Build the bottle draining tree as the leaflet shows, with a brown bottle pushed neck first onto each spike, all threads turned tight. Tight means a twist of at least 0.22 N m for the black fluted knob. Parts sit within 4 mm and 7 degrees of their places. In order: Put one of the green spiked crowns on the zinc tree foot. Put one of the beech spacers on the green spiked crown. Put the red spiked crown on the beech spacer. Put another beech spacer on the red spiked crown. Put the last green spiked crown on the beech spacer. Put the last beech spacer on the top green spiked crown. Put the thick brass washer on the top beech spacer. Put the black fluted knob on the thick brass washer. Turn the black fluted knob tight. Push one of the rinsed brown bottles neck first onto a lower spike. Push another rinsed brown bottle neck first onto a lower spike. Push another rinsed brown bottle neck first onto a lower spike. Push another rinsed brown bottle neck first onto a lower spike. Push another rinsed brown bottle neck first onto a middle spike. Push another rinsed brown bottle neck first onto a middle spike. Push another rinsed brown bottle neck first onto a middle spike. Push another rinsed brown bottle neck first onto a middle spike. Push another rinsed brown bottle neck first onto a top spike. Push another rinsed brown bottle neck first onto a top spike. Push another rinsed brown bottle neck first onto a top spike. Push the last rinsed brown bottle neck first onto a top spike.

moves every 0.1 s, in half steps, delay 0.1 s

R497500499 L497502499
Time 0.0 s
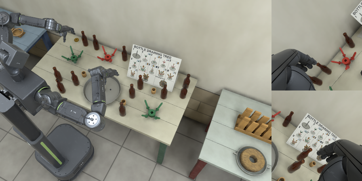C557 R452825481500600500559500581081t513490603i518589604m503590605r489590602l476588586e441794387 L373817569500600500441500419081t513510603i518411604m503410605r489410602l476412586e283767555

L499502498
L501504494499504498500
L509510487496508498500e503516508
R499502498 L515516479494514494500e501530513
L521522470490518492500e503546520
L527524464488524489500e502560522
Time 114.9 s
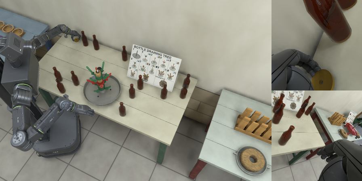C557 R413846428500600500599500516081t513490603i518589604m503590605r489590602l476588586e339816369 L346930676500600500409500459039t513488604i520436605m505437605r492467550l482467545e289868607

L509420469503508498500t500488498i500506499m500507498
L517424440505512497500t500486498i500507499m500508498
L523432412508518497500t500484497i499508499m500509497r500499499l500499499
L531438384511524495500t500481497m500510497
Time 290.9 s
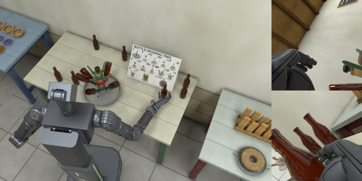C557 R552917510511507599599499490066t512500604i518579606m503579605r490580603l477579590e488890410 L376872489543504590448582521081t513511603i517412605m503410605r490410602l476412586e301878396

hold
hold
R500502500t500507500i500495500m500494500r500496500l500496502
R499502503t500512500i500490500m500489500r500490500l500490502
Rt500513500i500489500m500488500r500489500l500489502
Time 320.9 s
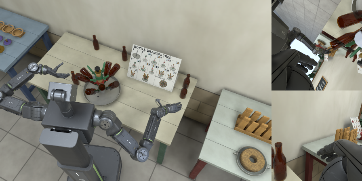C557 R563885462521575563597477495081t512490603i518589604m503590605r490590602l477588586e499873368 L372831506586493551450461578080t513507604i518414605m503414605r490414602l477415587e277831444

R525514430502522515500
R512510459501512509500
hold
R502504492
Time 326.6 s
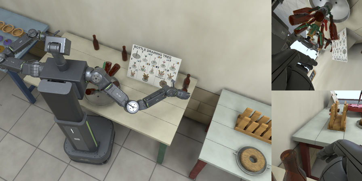C557 R587900501528576558590500457076t513496605i517583606m503585605r490585602l477584588e487866451 L352831586586493551450461578080t513507604i518414605m503414605r490414602l477415587e257831524

R521564546t500501500i500500499m500497500r500498500l500499500
R517552539t500505501i500496501m500496500l500497501
R511536526t501522500i500487502m500493500l500496502
R507524515t500499500i500498500m500498500l500501500
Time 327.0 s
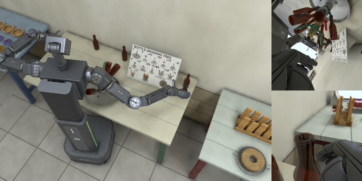C557 R591911509528576558590500457068t513501605i517581606m503581605r490581602l477582589e490868461 L352831586586494551450461578080t513507604i518414605m503414605r490414602l477415587e257831524

R504512507t500505500i500497500m500498500r500496500l500498501
Rt499487498i500504498m500501499r500499500l500499500
Rm500501500
Rr500502500
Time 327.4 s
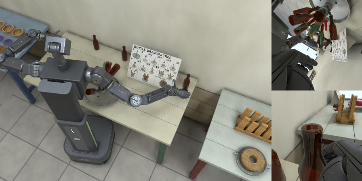C557 R592913511528576558590500457058t513507606i518576606m503578605r490578602l477580590e491868465 L352831586586494551450461578080t513507604i518414605m503414605r490414602l477415587e257831524

Rt500497500l500499501
hold
R500502500t501507500i500493500m500494500r500494500l500488502
R500504500t500512500i500488500m500489500r500488500l500490502
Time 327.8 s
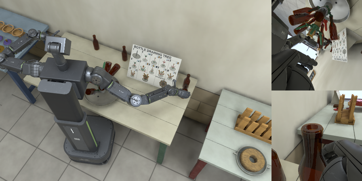C557 R592914511528577558590500457067t512499605i518579605m503579605r490579602l477580590e491868465 L352831586586494551450461578080t513507604i518414605m503414605r490414602l477415587e257831524

Rt500511500i500487500m500488500r500488500l500490501
Rt500511500i500487500m500488500r500488500l500495500
R500502500t500499500i500496500m500494500r500495500
Rt501514499i500495500m500499499
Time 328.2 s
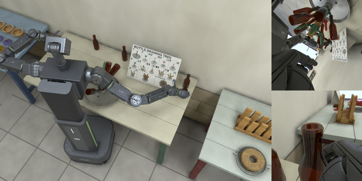C557 R592914511528577558590500457048t512508605i518567605m503568606r490567602l477567592e491869465 L352831586586493551450461578080t513507604i518414605m503414605r490414602l477415587e257831524

Rt502529494i500489498m500496498
R498502501t503539490i499484497m501493498
Rt503535490i499482496
Rt502535489i499477495m501487497r500494499l500496500
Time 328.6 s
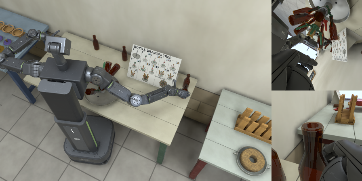C557 R592914511528577558590500457045t513511604i518568605m503569605r490565602l477566592e491869465 L352831586586493551450461578080t513507604i518414605m503414605r490414602l477415587e257831524

hold
Rl500497500
R500498500t502535489 L503502501497500499500t500502500i500499499m500499500r500498500l500499499
R500478500 L519502504485502498500t500504499i500497499m500496500r500496500l500497498
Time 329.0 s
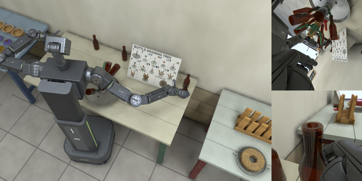C557 R592914511528577558590500457045t513511604i518568605m503569605r489564602l477562592e491869465 L352831586586494551450461578080t513507604i518414605m503414605r490414602l477415587e257831524

R498454501499498498500 L543504513469502496500
R491426501496490490500e498480456 L575506522445504492500
R483408503491480482500e493478440 L601508529427506489500
R469406507485466469500e484480430 L621510535413508489500
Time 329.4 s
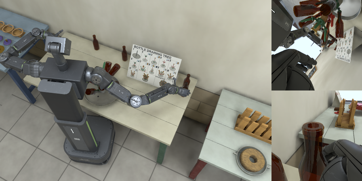C557 R591906511529577558591497459045t513511604i518567605m503569605r489564602l477562592e491867462 L360832589586501551451479585081t513510603i518411604m503410605r490410602l477415587e260836531

R458412512480456456500e477482425 L632510538405508488500
R443414522477444444500 L636510540403508488500
R429412533475438433500 L636510540402508486500
R415410549474434429500 L628510538407508487500
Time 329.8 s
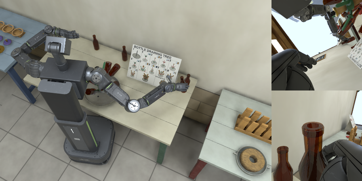C557 R585891514534576556594470484045t513511604i518567605m503569605r489564602l477562592e488865450 L381834595589520540455529585081t513511603i518411604m503410605r490410602l477414587e275844549

R403408561475434426500 L617510536414506488500
R393412574479436426500 L591510528433504490500l499498499
R386416581482438426500 L564508519454502494500
R377424586486444429500 L534506509473500495500
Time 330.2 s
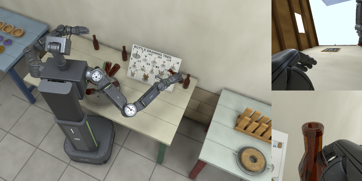C557 R570876524543568559573435522045t513511604i518567605m503568605r489564602l477562592e482863441 L400835600592529525462566564081t513510603i518411604m503410605r490410602l477414587e293849560

R373430587489448429500
R370438586493452432500 L503502501
R368442587495454432500
R365448587498456433500 L499500498500500500500
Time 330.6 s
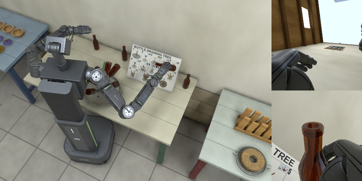C557 R550864539549555568533416543045t513511604i518567605m503568605r489564602l477562592e478865439 L403836601593530523462572559081t513511603i518411604m503410605r490410602l476412586e297850562

R363450583499458434500
R361454583502460435500
R358458579502462435500
R357462578504464434500
